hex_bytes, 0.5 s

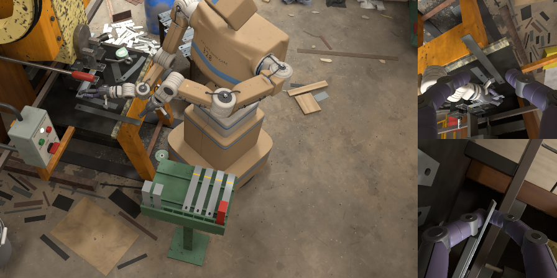R -548 1624 1344, -99 10 -3, -9 -93 -36, 0, tips 0 -7 146, 0 6 146. L -201 1481 1134, -41 88 23, -63 -9 -77, 40, tips 0 29 146, 0 -28 147. Base. Camera 1655, 4 83 56, 100 -5 0

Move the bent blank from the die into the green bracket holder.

8AC84D55082F7CC7DDFFF8008008008008008007FF804804800800800BD88007E88088007FD7FE800800800
